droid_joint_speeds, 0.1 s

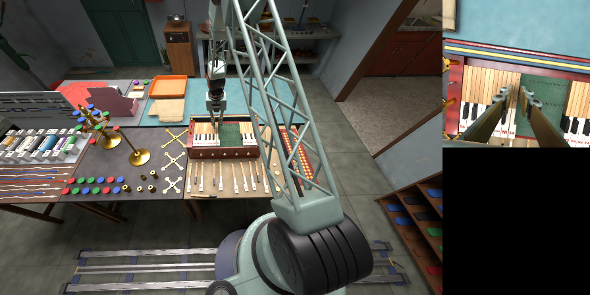R joints 0 57 101 0 23 14, 820 -7 172, 0 0 -100, -26 -97 0, 22. Torso joints 341. Base. Camera 50 189 1000, 56 -17 -81, -28 -96 0

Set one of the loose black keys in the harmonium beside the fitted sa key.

[0.00, -0.04, 0.01, 0.00, 0.03, 0.00, 0.87, 0.000, 0.000, 0.000, 0.00]
